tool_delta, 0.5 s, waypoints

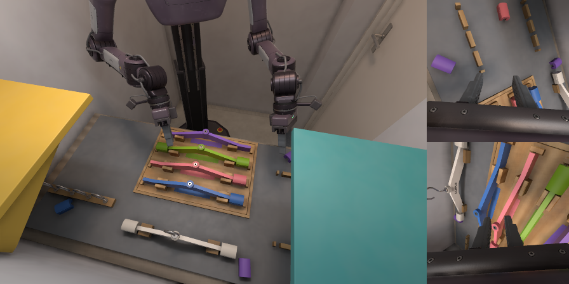R -152 554 361, 16 82 -56, -16 58 80, 22. L 239 556 337, 15 82 -55, -58 -38 -72, 48. Base. Camera 1595, 0 84 54, 100 1 0

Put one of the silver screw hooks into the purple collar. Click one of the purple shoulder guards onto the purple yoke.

R520495518499500520500 L503477514506495486500 B500500500
